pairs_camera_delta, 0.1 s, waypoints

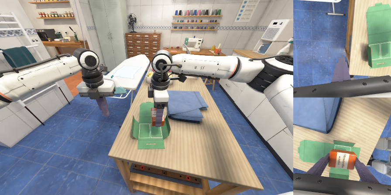R 50 90 472, 0 80 60, 2 60 -80, 88. L -198 78 480, 0 79 61, 100 -1 1, 0. Base. Camera 1314, 0 -80 -61

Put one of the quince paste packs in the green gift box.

R: position x=-1 y=+24 z=+18 rotation rx=+0.0 ry=-0.1 rz=-0.1 grip=-5 | L: position x=+1 y=+1 z=-1 rotation rx=+0.2 ry=+0.3 rz=-0.5 grip=+1 | base forward=+0 left=+0 turn_left=+0.0
